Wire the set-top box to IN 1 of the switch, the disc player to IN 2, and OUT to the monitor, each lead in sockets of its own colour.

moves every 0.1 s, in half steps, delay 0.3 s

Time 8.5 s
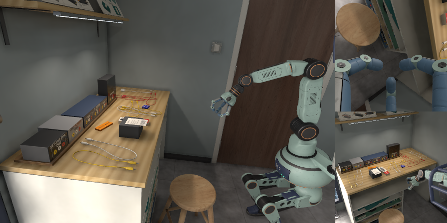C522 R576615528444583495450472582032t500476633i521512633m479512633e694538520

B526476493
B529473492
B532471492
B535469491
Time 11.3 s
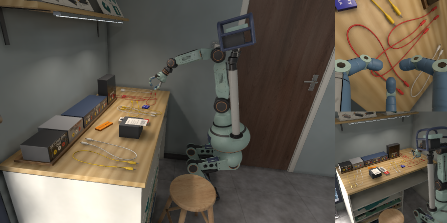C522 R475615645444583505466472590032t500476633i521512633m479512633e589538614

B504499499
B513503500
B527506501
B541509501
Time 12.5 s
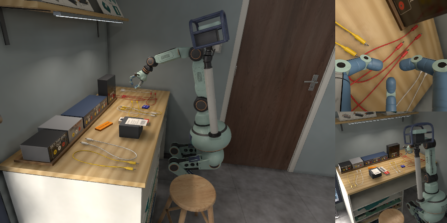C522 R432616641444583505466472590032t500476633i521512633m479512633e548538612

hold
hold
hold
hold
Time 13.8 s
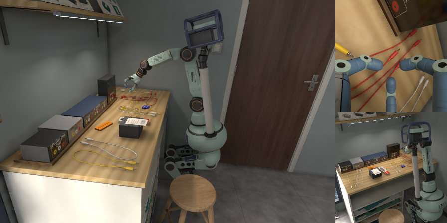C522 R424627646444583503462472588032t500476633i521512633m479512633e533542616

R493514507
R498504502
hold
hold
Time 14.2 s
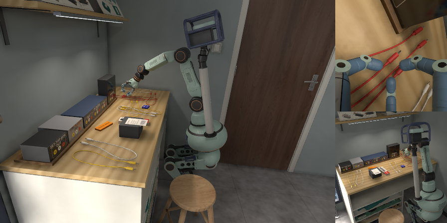C522 R420635649444583501460472587032t500476633i521512633m479512633e527545618

R490514501500498500500t500506500i496498500m504498500
R480526502
R480530502500496500500i496498500m504498500
R490526501t500503500i496498500m504498500
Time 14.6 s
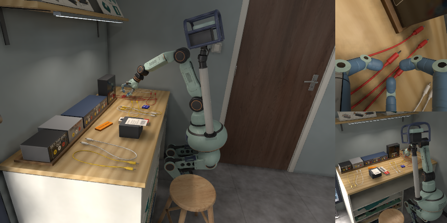C522 R419637649444583501460472587030t500477633i520512633m480512633e525546619

R496520502t500503500i496497500m504498500
R498514500t500503500i496497500m504497500
Rt500504500i496497500m504497500
Rt500504500i495498500m504497500
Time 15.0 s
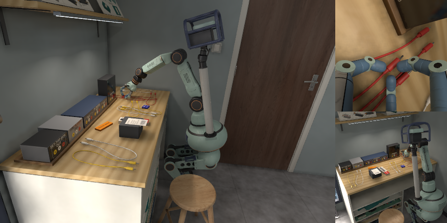C522 R416642650444583500458472587019t500483633i515509633m485509633e521548620

Rt500505500i495498500m504497500
R498506502t500505500i495498500m504497500
R498496502t500505500i495497500m504497500
R500486502t500500499i499499500m501499500
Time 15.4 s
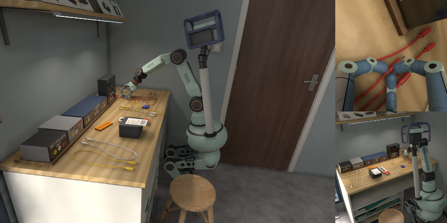C522 R416642650444583500458472587009t500487633i510506633m489507633e521548620

R500474500500500502500t500505497i494496496m507495495
R500466500t500506496i494497495m508495494
R500468500i494497495
R500474500t500506496i495497496m508494494
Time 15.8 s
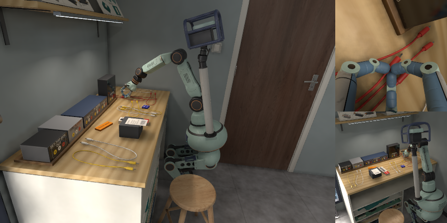C522 R416638650444583500459472587002t500489633i506503631m492506633e522547620

R500484500t500507496i494497496m509493493
Rt500507495m509493492
Rt500508495i493496495m510493492
Rt500508494i492496494m511492491
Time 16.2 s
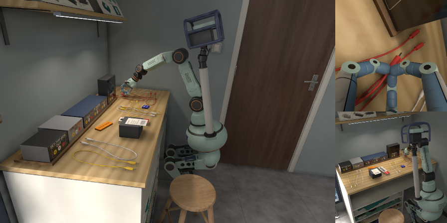C522 R416634650444583500459472587001t500490633i505503631m492506633e524546619

hold
R502498498500498500500t500509493i491495493m512491489
R518490496500492500500
R539480493500486500500t500510493i490494492m513491488
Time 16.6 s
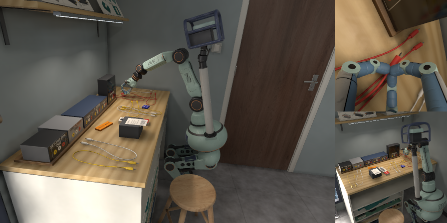C522 R416634650444583500459472587001t500490633i505503630m492506634e524546619

R557470491500480500500
R569464488500476498500
R575460487500474498500t500512492i489494491m515490487
R578460485498472500500t500513491i488493489m516489485
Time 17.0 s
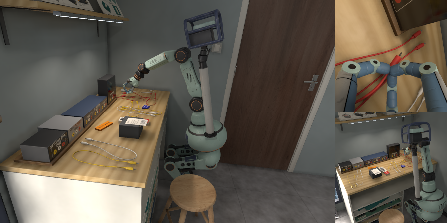C522 R424630648444582494450472582001t500490633i504502630m492506634e531543617

R578460485498470500500t500513490i487492488m517488484
R578460485500472498500t500513490i486492488
R576462481500472498500t500514489i486491487m518487482
R575464475500470498500
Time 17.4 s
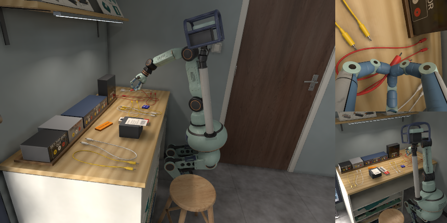C522 R441621645446582483434471570001t500491633i504503630m492507634e543539612

R573468466500470498500
R570472458498470498500
R567476450498472498500
R563480443500472498500
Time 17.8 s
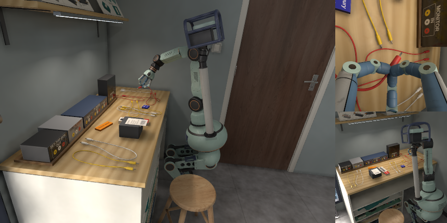C522 R457613639451582472421471554001t500491633i504503630m492507634e553537604

R561482441500470498500
R560482441500472498500
R560484437498472498500
R558484435498472498500
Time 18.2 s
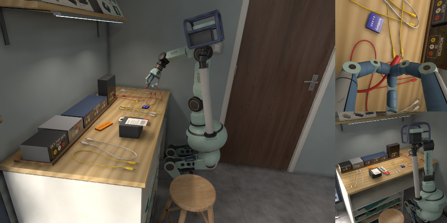C522 R471608627458583463411471536001t500491633i504503630m492507634e563537596

R552486432500476498500
R547486428500478498500
R541488423498482498500
R533492421498486498500
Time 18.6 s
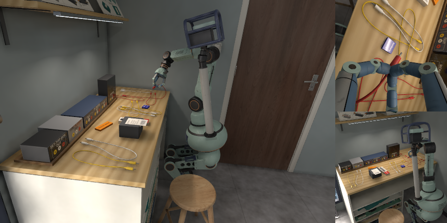C522 R484604612466583455406471518001t500491633i504503630m492507634e574538589

R526494416500490500500
R518496413500494500500
R512498415498496500500
R506498412
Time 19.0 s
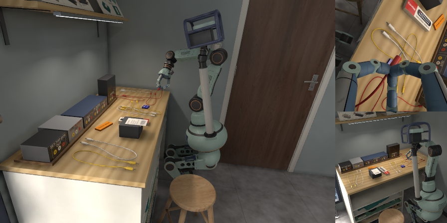C522 R492603594472583452404472508001t500491633i504503630m492507634e591540595

R504498412
R504500412500500500500
R504500410
R504498412
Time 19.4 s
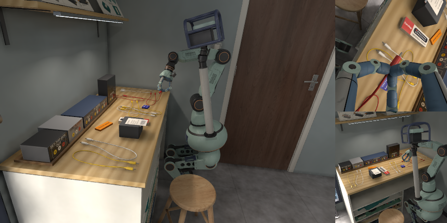C522 R494602575473583451404472506001t500491633i504503630m492507634e596541619

R505498426
R503500444
R503500468t500512491i487492490m516488485
Rt500510492i490494492m514490488
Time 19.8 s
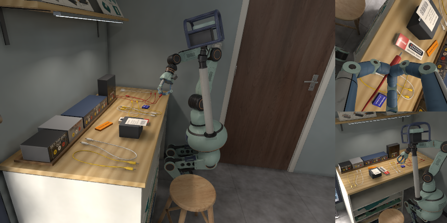C522 R495602558473583452404472506001t500491633i504503630m492507634e582542638

Rt500510493
R500500500498500500500
hold
hold
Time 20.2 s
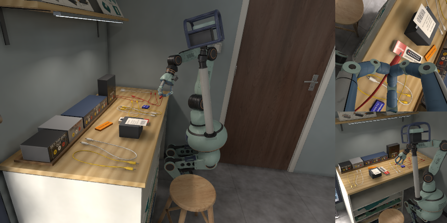C522 R495602553473583452404472506001t500490633i504503631m492507634e579542639

R483494486500506502500
R464486473498514502500
R444478457496522502500
R430472448496530504500
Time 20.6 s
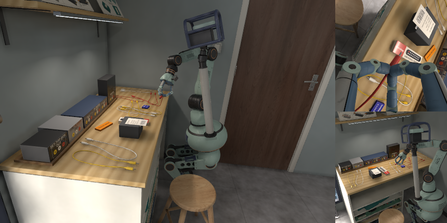C522 R494602552471583452404472509001t500490633i504503631m492507634e577541639

R421472441495534506500t500511492i489494491m515490487
R415476440495536506500t500513491i487493490m516489485
R410488448495536506500t500514490i486492488m518488483
R404502453495536508500t500514489i485491487m518487482
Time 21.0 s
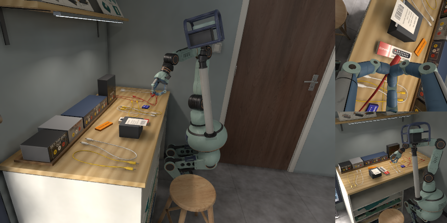C522 R479596542460581457409471529001t500490633i504503631m492507634e563539632

R401516463495536508500t500514489m519487482
R402528471495536508500
R400534475497536508500
R400536475497536508500
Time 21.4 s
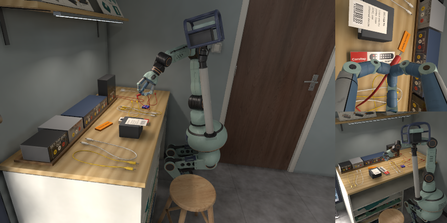C522 R458596532447578467421469553000t500491633i504503631m492507634e548538617

R404544475497536508500
R410554478497536508500
R415568480499536508500
R423576481499534508500
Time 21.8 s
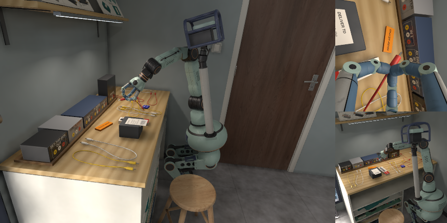C522 R436604526437575481439467572000t500491634i504503631m492507634e534542601

R431582484499534508500
R433584486501534508500
R441572487501530508500
R451556492501524506500
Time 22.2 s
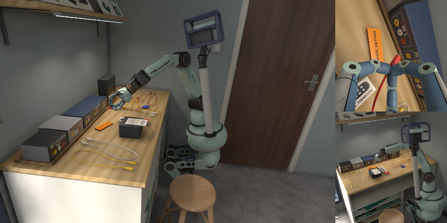C522 R419620522430572498462466586000t500491634i504503631m492507634e520552585

R462536497502518504500
R470518499500512502500t500513490i486492488m517488484
R484506501500506502500t500511492i489494491m514490487
R496502502500502502500
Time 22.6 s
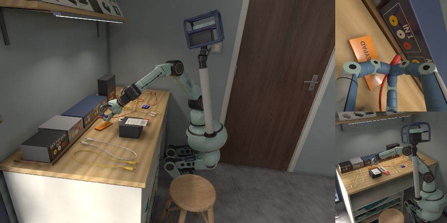C522 R407633521429569513481463591000t500491634i504503631m492507634e510564574

hold
hold
hold
R490498505500504500500
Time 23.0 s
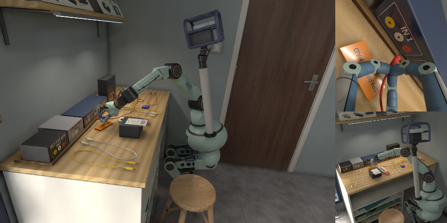C522 R406633521428568514483464592000t500491634i504503631m492507634e508566572

R479498510500506498500
R479500508500504498500
R486500503
R488500501
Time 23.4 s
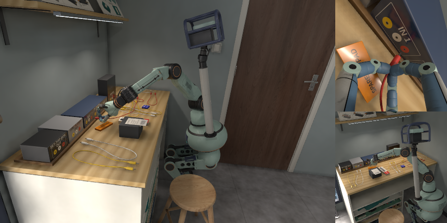C522 R404633522429569516485464592000t500491634i504503631m492507634e507567572

R488500501
R492500501
Rt500512491i488493490m516489485
Rt500514490i486492488m518488484
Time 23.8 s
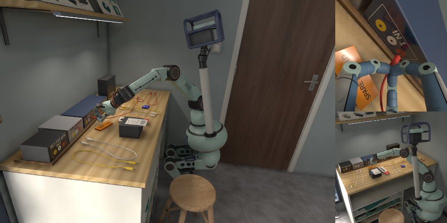C522 R401633522430569516485464592000t500491634i504503631m492507634e506569571

Rt500515488i485491486m519487481
R494502501
R480504502502498504500
R467504505501496508500
R476504504
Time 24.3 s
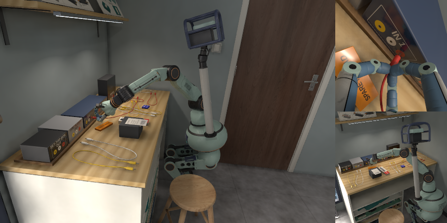C522 R401633522430569516485464592000t500491633i504503631m492507634e506569571

hold
R496502502500500502500
R504500500
R506500501
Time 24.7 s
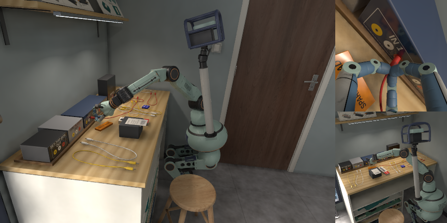C522 R398633523427567515485463592000t500491633i503503630m491507634e505570571

hold
hold
hold
Rt500512490i488492489m517488483
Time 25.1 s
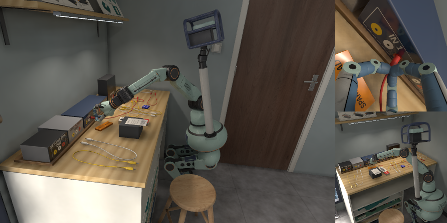C522 R398633523427566515485463592000t500491633i504503631m492507635e505569571

R502500500t500502495i498499496m506494491
Rt500491499i511506501m493502497
R502500498t500487501i515509502m489505498
Rt500488501m488505500
Rt500494500i508505502m493504501
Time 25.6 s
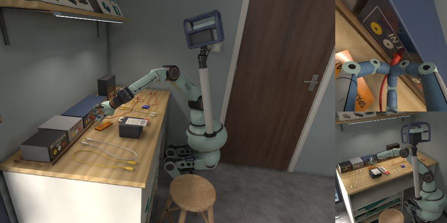C522 R398633523427566515485463592002t500489631i505503629m492506632e505569571

hold
hold
Ri501500500
hold
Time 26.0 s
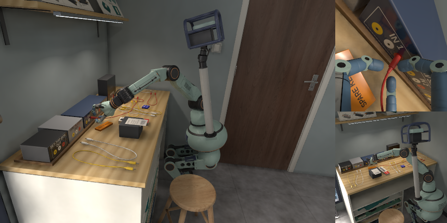C522 R399633523427566515485463592029t500477632i519511633m481511632e505569571

R500496500
R502486500
R507478509500502500500
R510476523500506498500
R514480547498514496500
R520488572498520496500
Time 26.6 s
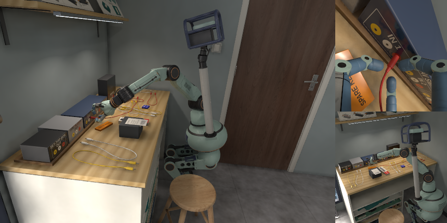C522 R400630524427566516486463592029t500477632i519511633m481511632e506568572

R524492589499526494500
R527496597499528494500
R527500597499528494500
R527500599497530494500
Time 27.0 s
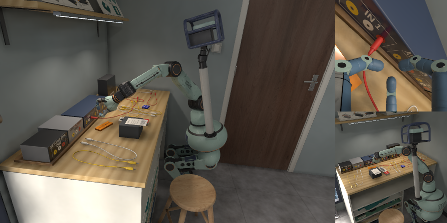C522 R404628538432569524497464593029t500477632i519511633m481511632e509562579

R527500597497530492500
R527500599497528492500
R527498601497528494500
R527498599497528494500
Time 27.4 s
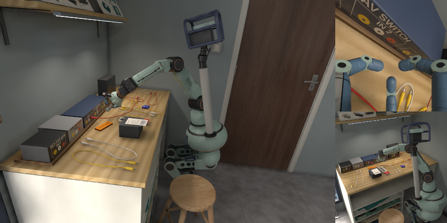C522 R410628560441572536516466593029t500477632i519511633m481511632e513556587

R527498599497530494500
R527500599497530494500
R527500597496528496500
R527498597496528496500
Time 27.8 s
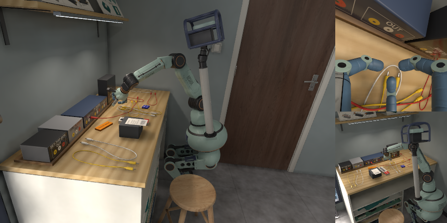C522 R417628582453576545534468589029t500477632i519511633m481511632e517551596

R525498597496528496500
R527500601494530495500
R527498599494528495500
R527498599494528495500
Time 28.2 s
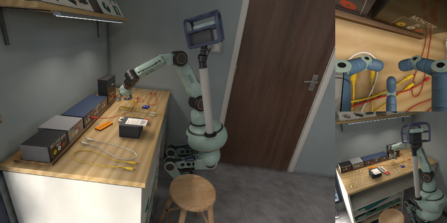C522 R423628604466579551551470581029t500477632i519511633m481511632e520548602

R525498597496528498500
R525500597496528498500
R527500599494528497500
R527500599494528497500
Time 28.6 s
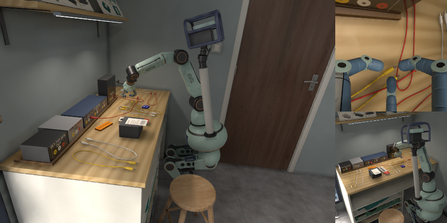C522 R430628628481583553568472568029t500477632i519511633m481511632e523546608

R524510593494528497500
R521524580494526499500
R517532560496520500500
R512530541498516500500
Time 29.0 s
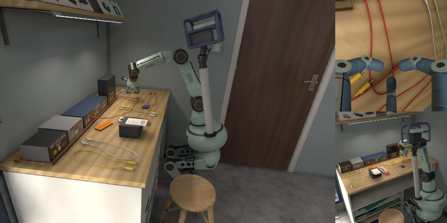C522 R436629649493586551580474554029t500477632i519511633m481511632e523547612

R506520523500510500500
R501510508
hold
hold
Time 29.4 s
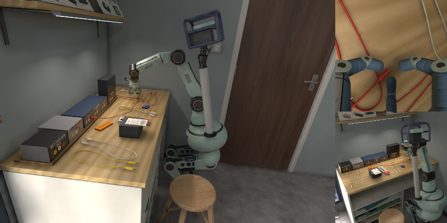C522 R438634657498587550585475546029t500477632i519511633m481511632e520548615

hold
R518518500500498500500t500505500i496498500m504497500
R534534501
R528534501498498500500i496498500
R516528499498496500500t500503500i495497500m504498500
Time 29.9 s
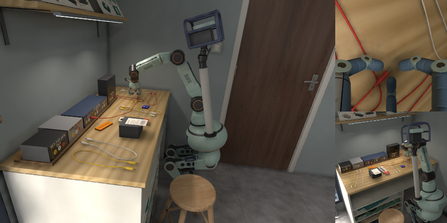C522 R439635657498586550585475546028t500477632i519511633m481511632e520548615

R506520501t500503500m504498500
R502512500t500503500i496497500m504498500
R502508500t500504500i495497500m504498500
Rt500504500m504498500
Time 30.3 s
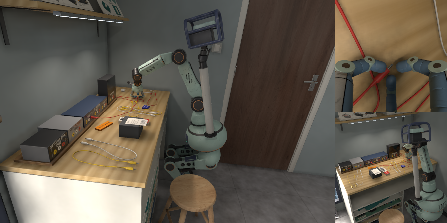C522 R444642657497587550584475548017t500483632i514508633m486508632e522547615

Rt500502500i495498500m499500500
Rt500499500i495497500
R502496502i495497500
R502484502i495497500
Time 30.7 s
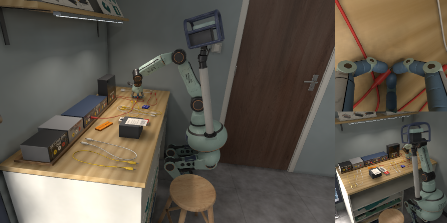C522 R444643657497587549584476548009t500485633i509505633m489507633e522547615

R500470500i495497499
R498462500t500503499i497498498m503498499
R500474500t500508496i492496492m509495494
Rt500505500i498499500m504498500
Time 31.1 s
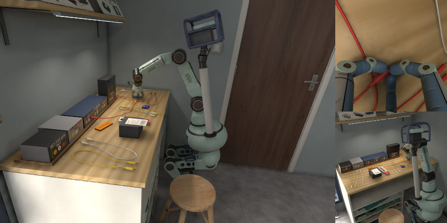C522 R444641657497587549584476548006t500484633i504502633m488507632e523546615

Rt500504501i502502501m503498501
Rt500504501m503498501
R500498498t500505500m505497500
R503484486500496500500t500506499m506497499
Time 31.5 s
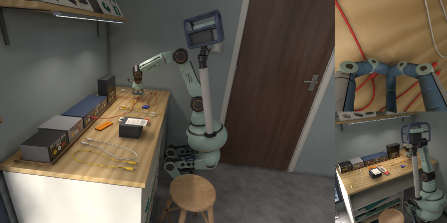C522 R444636657497587550584475548001t500488633i502501633m490506633e524546614

R509466471500490500500t500502498i498498498m503498497
R514450451500482500500t500503497i496497497m505498496
R520440436500478500500
R525438426500476500500m505498497
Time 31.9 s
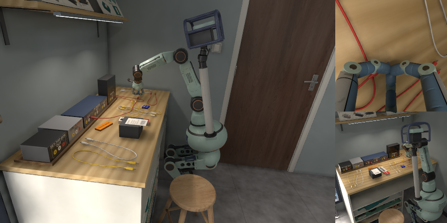C522 R445633654495587550582475551000t500492634i504504633m492504634e528544613

R525440418500474498500
R522444414500474498500i497497497m504498497
R516450411498476500500
R509460404498476500500i498497497
